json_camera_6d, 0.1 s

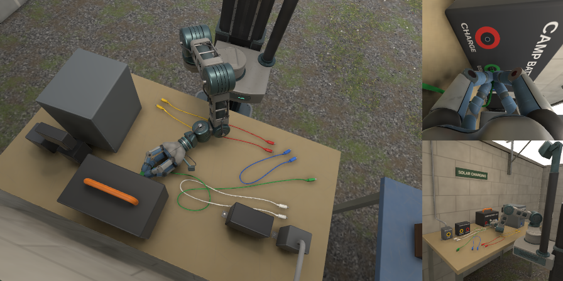R -238 118 882, -77 59 -26, -46 -78 -42, 6, tips 0 -10 157, 11 0 157, 0 16 156, -16 0 156. Base. Camera 922, 9 -42 -90
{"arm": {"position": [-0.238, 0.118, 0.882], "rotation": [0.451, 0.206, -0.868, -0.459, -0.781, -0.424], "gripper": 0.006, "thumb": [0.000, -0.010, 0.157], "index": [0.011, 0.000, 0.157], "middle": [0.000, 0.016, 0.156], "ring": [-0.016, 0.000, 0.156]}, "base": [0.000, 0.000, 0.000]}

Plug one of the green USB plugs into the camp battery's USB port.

{"arm": {"position": [-0.239, 0.120, 0.882], "rotation": [0.452, 0.206, -0.868, -0.459, -0.780, -0.424], "gripper": 0.000, "thumb": [0.000, -0.006, 0.155], "index": [0.005, 0.000, 0.154], "middle": [0.000, 0.014, 0.156], "ring": [-0.014, 0.000, 0.155]}, "base": [0.000, 0.000, 0.000]}
